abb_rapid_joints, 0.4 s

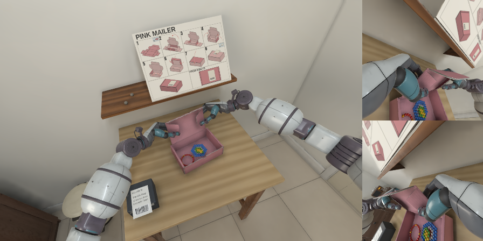R joints 83 40 -53 73 119 -54 20, 850 -110 919, -36 87 -34, 93 30 -22, 16, tips 21 42 151, 30 77 153, 6 79 153. L joints 77 39 -50 88 96 -39 47, 836 33 924, -17 -93 -33, -97 10 23, 16, tips 22 -36 152, 31 -74 153, 6 -71 153. Torso joints 411. Base. Camera 292 122 1551, 68 -16 -71, -33 -94 -11
T_ROB_R: MoveAbsJ [82.8,39.5,-52.7,73.1,118.7,-54.2,20.3], vmax, fine, tool0;
T_ROB_R: g_MoveTo 16.2;
T_ROB_R: Set_thumb [21.1,41.7,151.0];
T_ROB_R: Set_index [29.9,77.1,153.0];
T_ROB_R: Set_middle [6.1,79.5,153.0];
T_ROB_L: MoveAbsJ [77.0,38.7,-50.4,87.9,95.8,-39.4,47.2], vmax, fine, tool0;
T_ROB_L: g_MoveTo 16.0;
T_ROB_L: Set_thumb [21.8,-36.0,152.4];
T_ROB_L: Set_index [31.2,-73.6,153.4];
T_ROB_L: Set_middle [5.6,-71.3,152.9];
Set_torso [411.4];
Set_base [0.0,0.0,0.0];

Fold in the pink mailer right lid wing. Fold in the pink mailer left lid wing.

T_ROB_R: MoveAbsJ [82.9,39.4,-52.2,71.6,119.6,-56.4,19.0], vmax, fine, tool0;
T_ROB_R: g_MoveTo 24.9;
T_ROB_R: Set_thumb [22.0,35.8,150.9];
T_ROB_R: Set_index [29.9,82.2,153.1];
T_ROB_R: Set_middle [6.1,84.1,153.1];
T_ROB_L: MoveAbsJ [76.7,38.4,-49.3,86.7,98.3,-41.0,43.4], vmax, fine, tool0;
T_ROB_L: g_MoveTo 31.7;
T_ROB_L: Set_thumb [21.6,-30.0,152.7];
T_ROB_L: Set_index [30.1,-82.7,153.9];
T_ROB_L: Set_middle [5.6,-82.2,154.1];
Set_base [-0.1,0.0,0.0];
